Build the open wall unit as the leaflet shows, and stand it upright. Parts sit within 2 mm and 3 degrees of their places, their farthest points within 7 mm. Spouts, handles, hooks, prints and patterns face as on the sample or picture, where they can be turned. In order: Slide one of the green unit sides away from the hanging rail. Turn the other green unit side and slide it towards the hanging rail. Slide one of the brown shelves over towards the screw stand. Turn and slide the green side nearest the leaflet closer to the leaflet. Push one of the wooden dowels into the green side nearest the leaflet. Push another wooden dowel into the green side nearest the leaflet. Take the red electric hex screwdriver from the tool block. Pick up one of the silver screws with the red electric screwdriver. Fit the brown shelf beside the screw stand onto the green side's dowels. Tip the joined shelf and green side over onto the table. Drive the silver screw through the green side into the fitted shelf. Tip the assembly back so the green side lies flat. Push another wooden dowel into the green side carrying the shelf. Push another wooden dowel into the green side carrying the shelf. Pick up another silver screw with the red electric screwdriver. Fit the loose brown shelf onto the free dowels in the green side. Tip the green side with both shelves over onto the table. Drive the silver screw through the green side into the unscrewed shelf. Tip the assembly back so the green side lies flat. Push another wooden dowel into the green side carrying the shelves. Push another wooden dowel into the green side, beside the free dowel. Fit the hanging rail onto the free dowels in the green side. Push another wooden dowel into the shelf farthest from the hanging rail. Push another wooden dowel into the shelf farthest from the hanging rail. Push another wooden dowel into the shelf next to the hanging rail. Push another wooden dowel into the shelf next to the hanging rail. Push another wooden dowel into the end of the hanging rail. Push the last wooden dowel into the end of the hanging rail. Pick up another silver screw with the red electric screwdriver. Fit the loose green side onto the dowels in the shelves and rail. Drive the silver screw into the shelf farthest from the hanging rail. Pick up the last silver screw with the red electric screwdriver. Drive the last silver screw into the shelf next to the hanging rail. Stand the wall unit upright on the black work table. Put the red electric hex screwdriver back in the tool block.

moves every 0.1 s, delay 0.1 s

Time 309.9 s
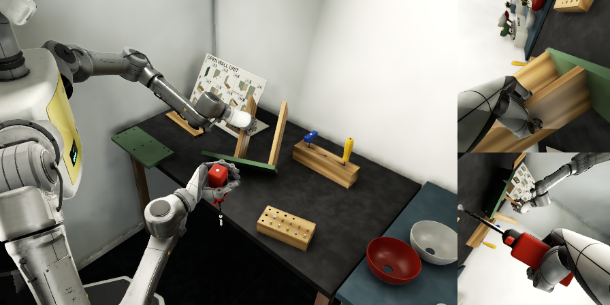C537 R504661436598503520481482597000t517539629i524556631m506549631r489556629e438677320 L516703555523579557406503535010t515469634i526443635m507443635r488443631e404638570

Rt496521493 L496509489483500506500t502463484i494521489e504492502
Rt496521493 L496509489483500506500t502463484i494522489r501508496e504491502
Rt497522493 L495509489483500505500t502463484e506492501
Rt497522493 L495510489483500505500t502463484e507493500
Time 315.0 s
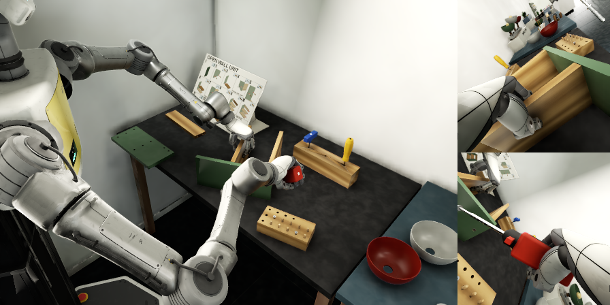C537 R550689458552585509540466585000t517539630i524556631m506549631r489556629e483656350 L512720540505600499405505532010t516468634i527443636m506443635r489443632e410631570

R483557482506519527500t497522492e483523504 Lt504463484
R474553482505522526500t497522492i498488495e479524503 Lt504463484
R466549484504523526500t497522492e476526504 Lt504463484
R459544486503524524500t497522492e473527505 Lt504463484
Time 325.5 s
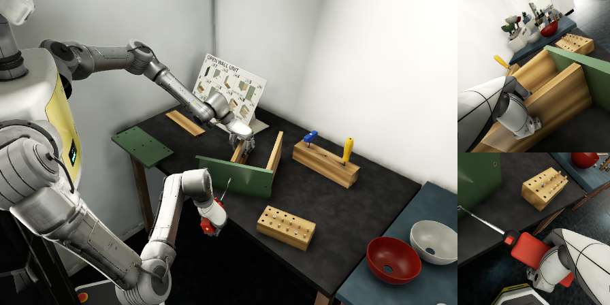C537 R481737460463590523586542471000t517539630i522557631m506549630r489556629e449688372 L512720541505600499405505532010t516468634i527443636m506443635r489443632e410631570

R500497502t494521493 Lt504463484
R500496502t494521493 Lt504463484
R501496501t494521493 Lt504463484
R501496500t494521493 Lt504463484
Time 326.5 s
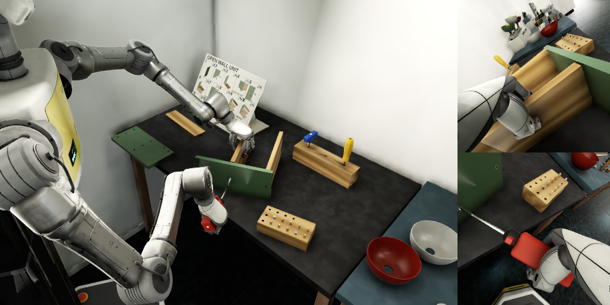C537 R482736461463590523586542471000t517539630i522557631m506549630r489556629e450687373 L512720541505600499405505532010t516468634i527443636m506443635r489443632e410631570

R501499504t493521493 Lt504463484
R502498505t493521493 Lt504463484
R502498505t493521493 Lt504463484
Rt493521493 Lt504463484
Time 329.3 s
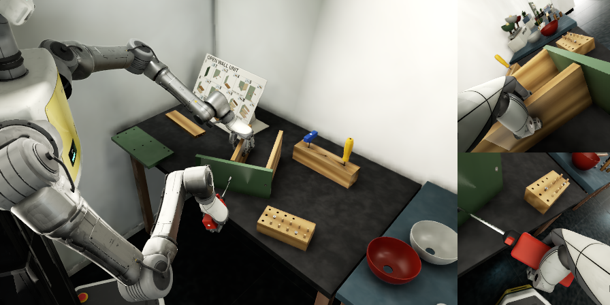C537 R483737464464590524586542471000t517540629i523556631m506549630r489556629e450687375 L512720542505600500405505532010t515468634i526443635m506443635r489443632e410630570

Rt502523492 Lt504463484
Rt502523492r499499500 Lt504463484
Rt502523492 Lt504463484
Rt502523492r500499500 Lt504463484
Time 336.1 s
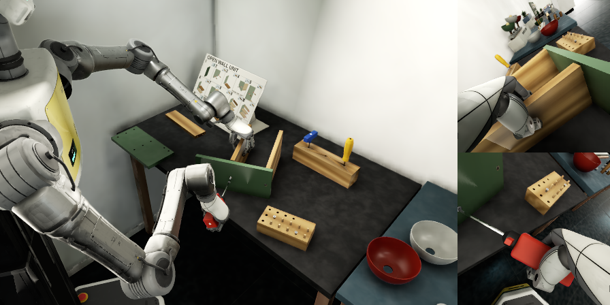C537 R483736464462590521586542471000t517540629i524557631m506549630r489557630e451686376 L512720543505600500405505532010t515469634i526443635m506443635r489443632e410630570

Rt502523492 Lt504463484
Rt502523492 Lt504463484
Rt502523492 Lt504463484
Rt502523492 Lt504463484
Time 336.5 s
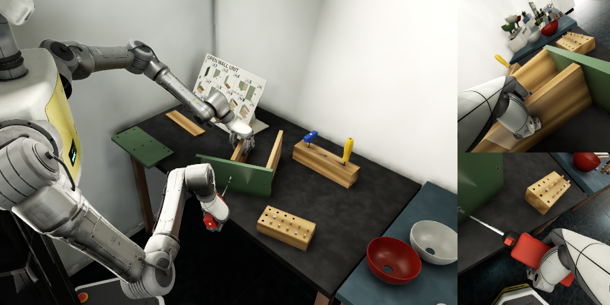C537 R483736464462590521586542471000t517540629i524557631m506549630r489557630e451686376 L512720543505600500405505532010t515469634i525443635m506443635r489443632e410630570

Rt502523492 Lt504463484
Rt502523492 Lt504463484
Rt502523492 Lt504463484
Rt502523492 Lt504463484
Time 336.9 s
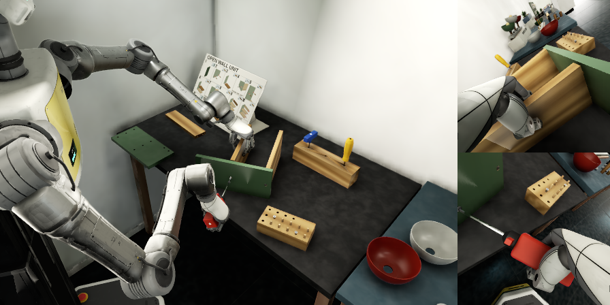C537 R483736464462590521586542471000t517540629i524557631m506549630r489557630e451686376 L512720543505600500405505532010t515469634i525443635m506443635r489443632e410630570

Rt502523492 Lt504463484
Rt502523492 Lt504463484
Rt502523492 Lt504463484
Rt502523492 Lt504463484
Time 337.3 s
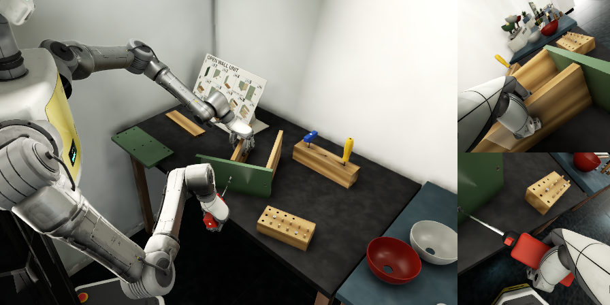C537 R483736464462590521586542471000t517540629i524557631m506549630r489557630e451686376 L512720543505600500405505532010t515469634i525443635m506443635r489443632e410630570

Rt502523492 Lt504463484
Rt502523492 Lt504463484
Rt502523492 Lt504463484
Rt502523492 Lt504463484
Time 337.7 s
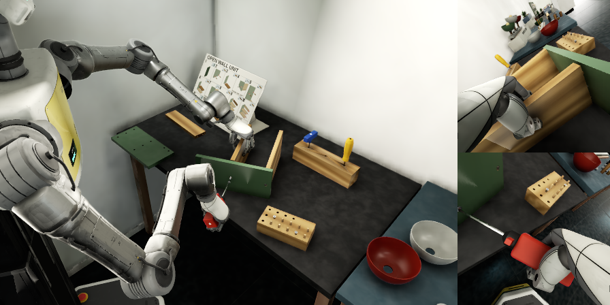C537 R483736464462590521586542471000t517540629i524557631m506549630r489557630e451686376 L512720543505600500405505532010t515469634i525443635m506443635r489443632e410630570

Rt502523492 Lt504463484
Rt502523492 Lt504463484
Rt502523492 Lt504463484
Rt502523492 Lt504463484
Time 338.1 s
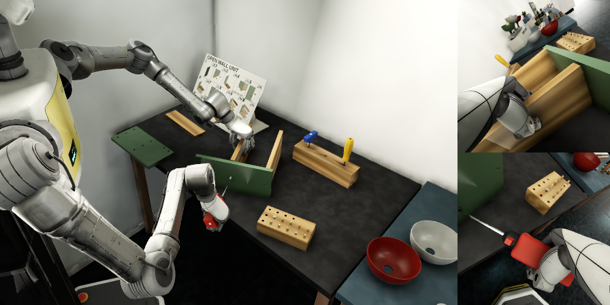C537 R483736464462590521586542471000t517540629i524557631m506549630r489557630e451686376 L512720543505600500405505532010t515469634i525443635m506443635r489443632e410630570

Rt502523492 Lt504463484
Rt502523492 Lt504463484
Rt502523492 Lt504463484
Rt502523492 Lt504463484
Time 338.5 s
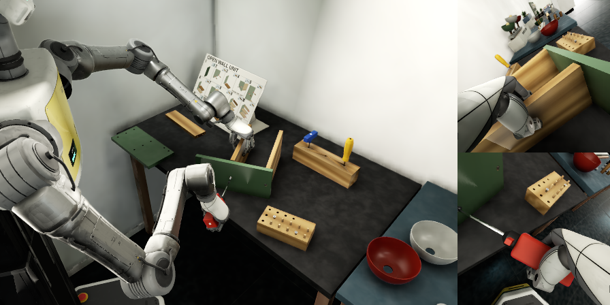C537 R483736464462590521586542471000t517540629i524557631m506549630r489557630e451686376 L512720543505600500405505532010t515469634i525443635m506443635r489443632e410630570

Rt502523492 Lt504463484
Rt502523492 Lt504463484
Rt502523492 Lt504463484
Rt502523492 Lt504463484
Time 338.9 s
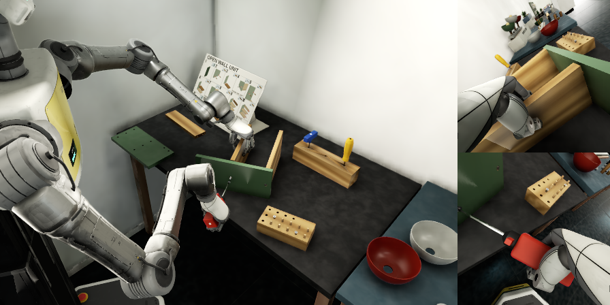C537 R483736464462590521586542471000t517540629i524557631m506549630r489557630e451686376 L512720543505600500405505532010t515469634i525443635m506443635r489443632e410630570

Rt502523492 Lt504463484
Rt502523492 Lt504463484
Rt502523492 Lt504463484
Rt502523492 Lt504463484
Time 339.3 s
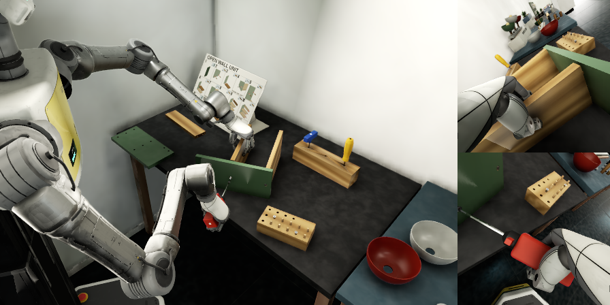C537 R483736464462590521586542471000t517540629i524557631m506549630r489557630e451686376 L512720543505600500405505532010t515469634i525443635m506443635r489443632e410630570

Rt502523492 Lt504463484
Rt502523492 Lt504463484
Rt502523492 Lt504463484
Rt502523492 Lt504463484
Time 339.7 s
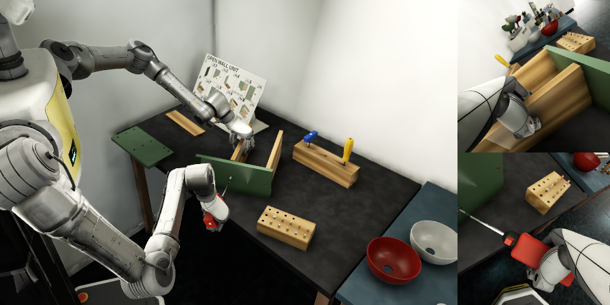C537 R483736464462590521586542471000t517540629i524557631m506549630r489557630e451686376 L512720543505600500405505532010t515469634i525443635m506443635r489443632e410630570

Rt502523492 Lt504463484
Rt502523492 Lt504463484
Rt502523492 Lt504463484
Rt502523492 Lt504463484
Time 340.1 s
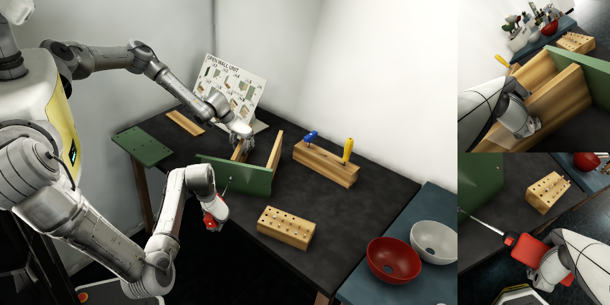C537 R483736464462590521586542471000t517540629i524557631m506549630r489557630e451686376 L512720543505600500405505532010t515469634i525443635m506443635r489443632e410630570

R500498505t502523492 Lt504463484
R500498505499500500500t502523492 Lt504463484
R501499505500500500500t502523492 Lt504463484
R501499505500500500500t502523492 Lt504463484
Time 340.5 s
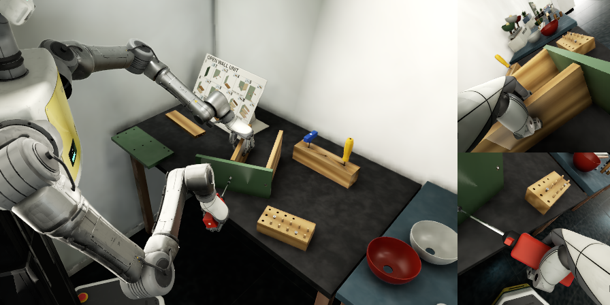C537 R483736464463590522586542471000t517540629i524557631m506549630r489557630e451687376 L512720543505600500405505532010t515469634i525443635m506443635r489443632e410630570

Rt502523492 Lt504463484
R500498505499500500500t502523492 Lt504463484
Rt502523492 Lt504463484
R501497505499500501500t502523492 Lt504463484
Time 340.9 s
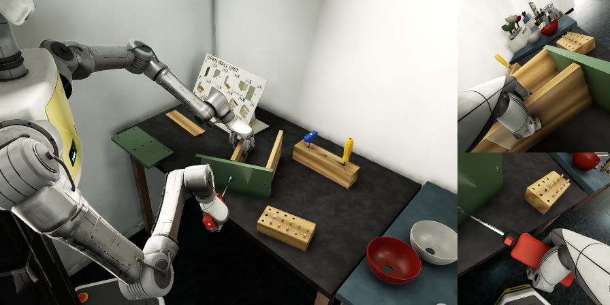C537 R483736464464590523586542471000t517540629i524557631m506549630r489557630e450687376 L512720543505600500405505532010t515469634i525443635m506443635r489443632e410630570

Rt502523492 Lt504463484
Rt502523492 Lt504463484
Rt502523492 Lt504463484
Rt502523492 Lt504463484
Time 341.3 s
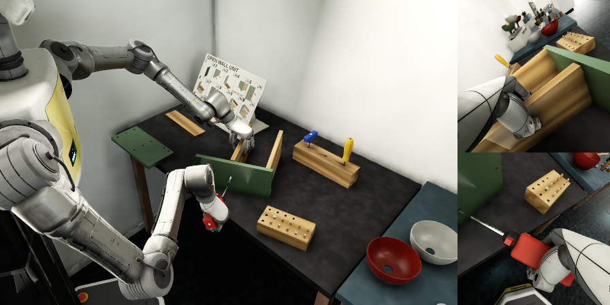C537 R483736464463590523585543470000t517540629i524557631m506549630r489557630e450687376 L512720543505600500405505532010t515469634i525443635m506443635r489443632e410630570

Rt502523492 Lt504463484
Rt502523492 Lt504463484
Rt502523492 Lt504463484
Rt502523492 Lt504463484
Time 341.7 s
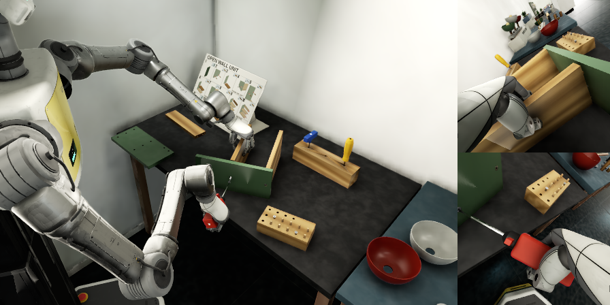C537 R483736464463590523585543470000t517540629i524557631m506549630r489557630e450687376 L512720543505600500405505532010t515469634i525443635m506443635r489443632e410630570

Rt502523492 Lt504463484
Rt502523492 Lt504463484
Rt502523492 Lt504463484
Rt502523492 Lt504463484
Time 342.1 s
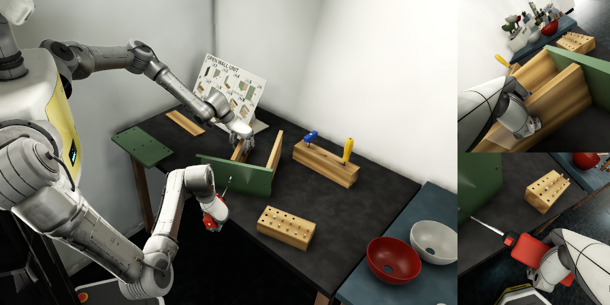C537 R483736464463590523585543470000t517540629i524557631m506549630r489557630e450687376 L512720543505600500405505532010t515469634i525443635m506443635r489443632e410630570

Rt502523492 Lt504463484
Rt502523492 Lt504463484
Rt502523492 Lt504463484
Rt502523492 Lt504463484
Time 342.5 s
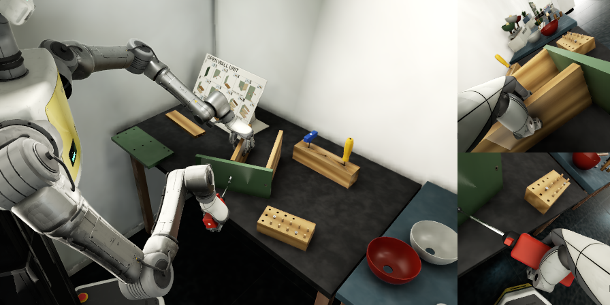C537 R483736464463590523585543470000t517540629i524557631m506549630r489557630e450687376 L512720543505600500405505532010t515469634i525443635m506443635r489443632e410630570

Rt502523492 Lt504463484
Rt502523492 Lt504463484
Rt502523492 Lt504463484
Rt502523492 Lt504463484
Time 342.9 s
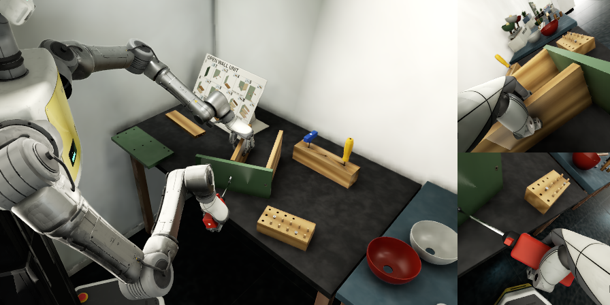C537 R483736464463590523585543470000t517540629i524557631m506549630r489557630e450687376 L512720543505600500405505532010t515469634i525443635m506443635r489443632e410630570

Rt502523492 Lt504463484
Rt502523492 Lt504463484
R501497505t502523492 Lt504463484
Rt502523492 Lt504463484
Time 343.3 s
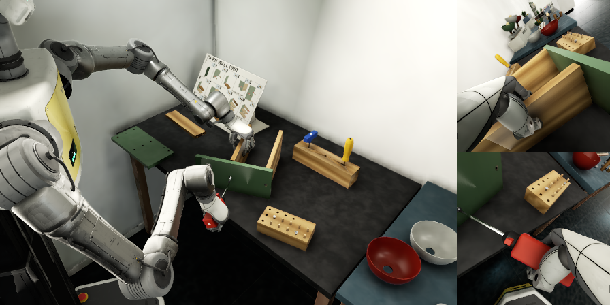C537 R483736464463590523585543470000t517540629i524557631m506549630r489557630e450687376 L512720543505600500405505532010t515469634i525443635m506443635r489443632e410630570

Rt502523492 Lt504463484
Rt502523492 Lt504463484
Rt502523492 Lt504463484
Rt502523492 Lt504463484
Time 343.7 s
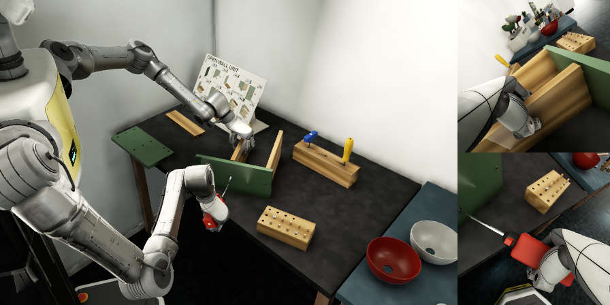C537 R483736464463590523585543470000t517540629i524557631m506549630r489557630e450687376 L512720543505600500405505532010t515469634i525443635m506443635r489443632e410630570

Rt502523492 Lt504463484
Rt502523492 Lt504463484
Rt502523492 Lt504463484
Rt502523492 Lt504463484
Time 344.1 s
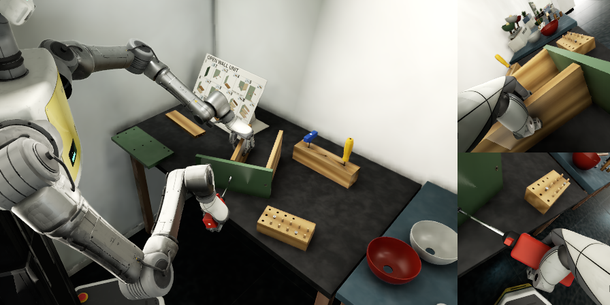C537 R483736464463590523585543470000t517540629i524557631m506549630r489557630e450687376 L512720543505600500405505532010t515469634i525443635m506443635r489443632e410630570

Rt502523492 Lt504463484
Rt502523492 Lt504463484
Rt502523492 Lt504463484
Rt502523492 Lt504463484
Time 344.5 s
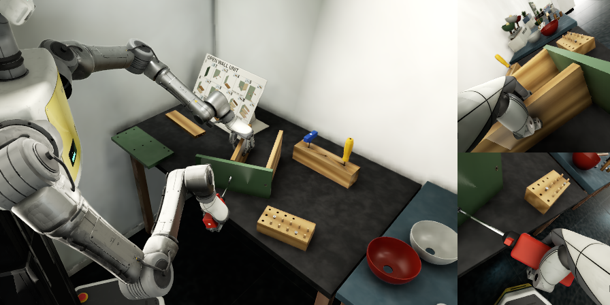C537 R483736464463590523585543470000t517540629i524557631m506549630r489557630e450687376 L512720543505600500405505532010t515469634i525443635m506443635r489443632e410630570

Rt502523492 Lt504463484
Rt502523492 Lt504463484
Rt502523492 Lt504463484
Rt502523492 Lt504463484
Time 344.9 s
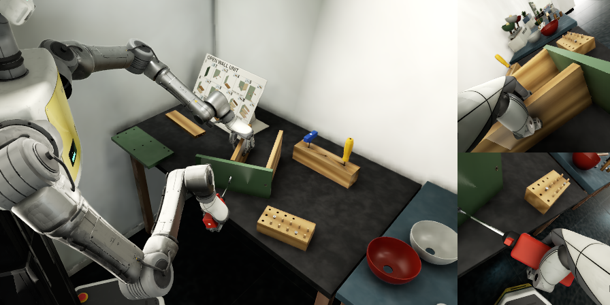C537 R483736464463590523585543470000t517540629i524557631m506549630r489557630e450687376 L512720543505600500405505532010t515469634i525443635m506443635r489443632e410630570

Rt502523492 Lt504463484
Rt502523492 Lt504463484
Rt502523492 Lt504463484
Rt502523492 Lt504463484
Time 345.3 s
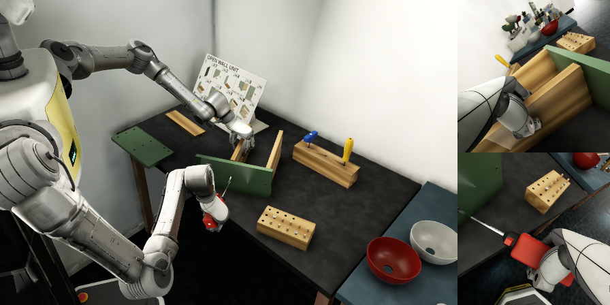C537 R483736464463590523585543470000t517540629i524557631m506549630r489557630e450687376 L512720543505600500405505532010t515469634i525443635m506443635r489443632e410630570

Rt502523492 Lt504463484
Rt502523492 Lt504463484
Rt502523492 Lt504463484
Rt502523492 Lt504463484
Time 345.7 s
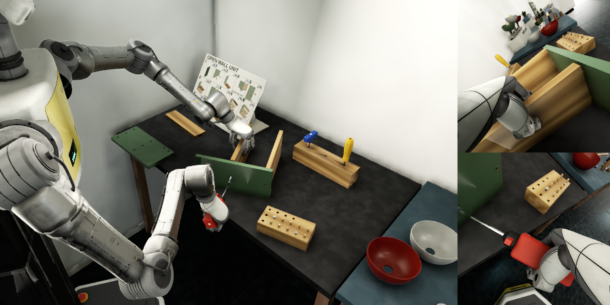C537 R483736464463590523585543470000t517540629i524557631m506549630r489557630e450687376 L512720543505600500405505532010t515469634i525443635m506443635r489443632e410630570

Rt502523492 Lt504463484
Rt502523492 Lt504463484
Rt502523492 Lt504463484
Rt502523492 Lt504463484
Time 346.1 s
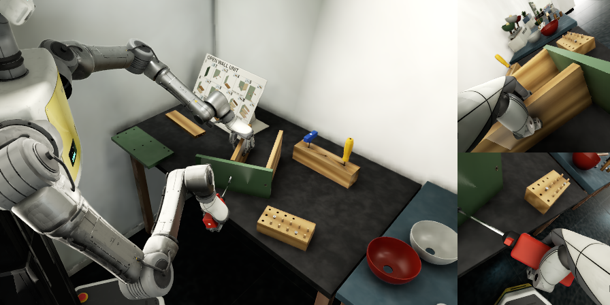C537 R483736464463590523585543470000t517540629i524557631m506549630r489557630e450687376 L512720543505600500405505532010t515469634i525443635m506443635r489443632e410630570

Rt502523492 Lt504463484
Rt502523492 Lt504463484
Rt502523492 Lt504463484
Rt502523492 Lt504463484
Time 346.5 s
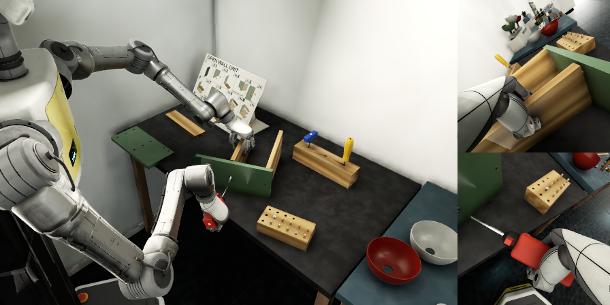C537 R483736464463590523585543470000t517540629i524557631m506549630r489557630e450687376 L512720543505600500405505532010t515469634i525443635m506443635r489443632e410630570

Rt502523492 Lt504463484
Rt502523492 Lt504463484
Rt502523492 Lt504463484
Rt502523492 Lt504463484
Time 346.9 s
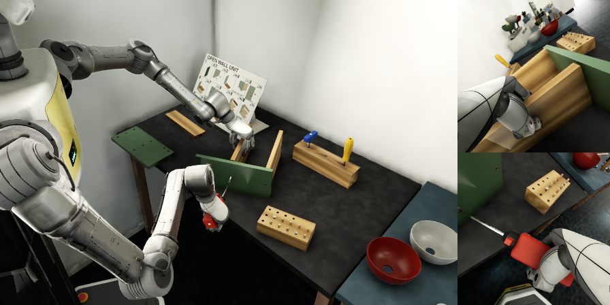C537 R483736464463590523585543470000t517540629i524557631m506549630r489557630e450687376 L512720543505600500405505532010t515469634i525443635m506443635r489443632e410630570

Rt502523492 Lt504463484
Rt502523492 Lt504463484
Rt502523492 Lt504463484
Rt502523492 Lt504463484
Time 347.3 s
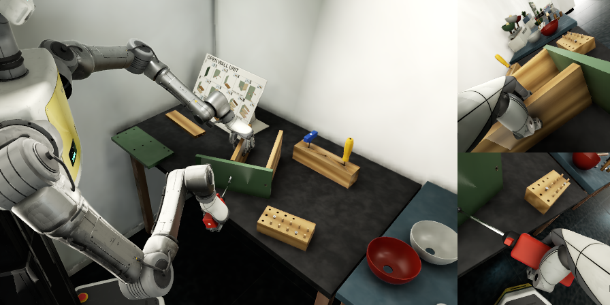C537 R483736464463590523585543470000t517540629i524557631m506549630r489557630e450687376 L512720543505600500405505532010t515469634i525443635m506443635r489443632e410630570

Rt502523492 Lt504463484
Rt502523492 Lt504463484
Rt502523492 Lt504463484
Rt502523492 Lt504463484
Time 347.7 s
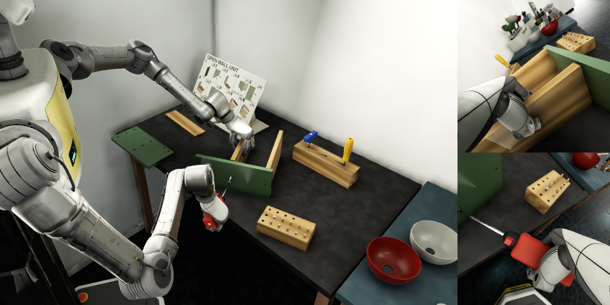C537 R483736464463590523585543470000t517540629i524557631m506549630r489557630e450687376 L512720543505600500405505532010t515469634i525443635m506443635r489443632e410630570

Rt502523492 Lt504463484
Rt502523492 Lt504463484
Rt502523492 Lt504463484
R501498505t502523492 Lt504463484
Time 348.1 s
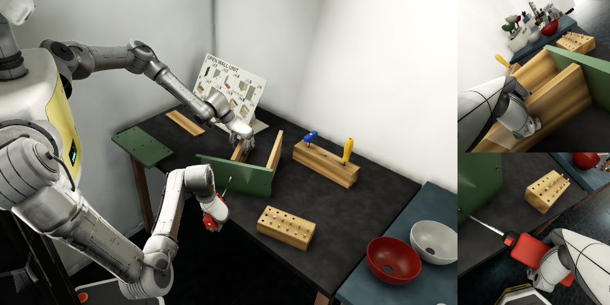C537 R483736464463590523585543470000t517540629i524557631m506549630r489557630e450687376 L512720543505600500405505532010t515469634i525443635m506443635r489443632e410630570

R501498505499499500500t502523492 Lt504463484
R501498505500499500500t502523492 Lt504463484
Rt502523492 Lt504463484
R501498505500499500500t502523492 Lt504463484
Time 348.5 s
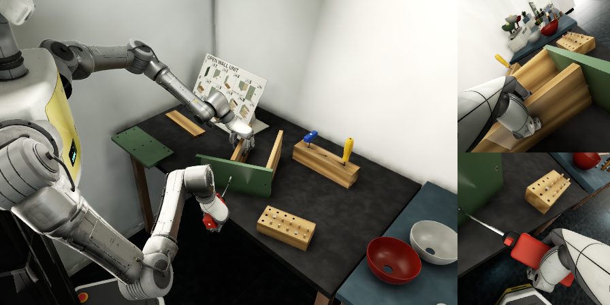C537 R483737464463590524585543471000t517540629i524557631m506549630r489557630e450687376 L512720543505600500405505532010t515469634i525443635m506443635r489443632e410630570

R501498505t502523492 Lt504463484
R501498505t502523492 Lt504463484
R501498505499499500500t502523492 Lt504463484
R501497505t502523492 Lt504463484
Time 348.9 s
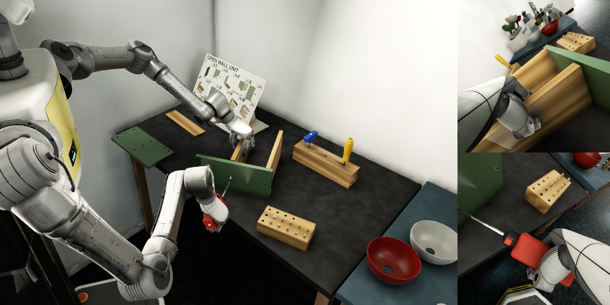C537 R483737465463590525586543471000t517540629i524557631m506549630r489557630e450687375 L512720543505600500405505532010t515469634i525443635m506443635r489443632e410630570

Rt502523492 Lt504463484
Rt502523492 Lt504463484
Rt502523492 Lt504463484
Rt502523492 Lt504463484
